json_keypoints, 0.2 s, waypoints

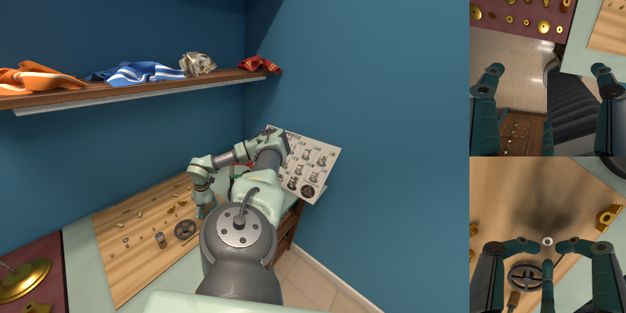R 213 -559 37, 0 0 -100, -74 68 0, 26, tips 0 -21 133, 19 11 133, -18 11 132. L 451 -29 325, 0 0 -100, 0 -100 0, 142, tips 0 82 147, 71 -41 147, -71 -41 147. Base. Head -84 32. Camera 34 -92 634, 9 -84 -53, -99 -10 0
{"right": {"points": [212.9, -558.7, 157.1, 230.0, -574.5, 37.0, 195.8, -543.0, 37.1], "thumb": [0.0, -20.9, 132.8], "index": [18.7, 10.8, 132.7], "middle": [-18.3, 10.6, 132.3]}, "left": {"points": [451.7, -29.0, 445.1, 451.5, -109.9, 325.0, 451.3, 52.2, 325.3], "thumb": [0.0, 82.0, 146.6], "index": [71.1, -41.0, 146.5], "middle": [-71.1, -41.0, 146.5]}, "base": [0.0, 0.0, 0.000], "head": [-1.466, 0.560]}

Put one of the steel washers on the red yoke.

{"right": {"points": [212.8, -558.8, 135.4, 229.9, -574.6, 15.4, 195.5, -543.0, 15.4], "thumb": [0.0, -21.1, 133.0], "index": [18.9, 11.0, 132.8], "middle": [-18.5, 10.7, 132.5]}, "left": {"points": [451.6, -29.1, 445.1, 451.4, -110.0, 325.0, 451.2, 52.1, 325.3]}, "base": [0.1, 0.0, 0.000]}
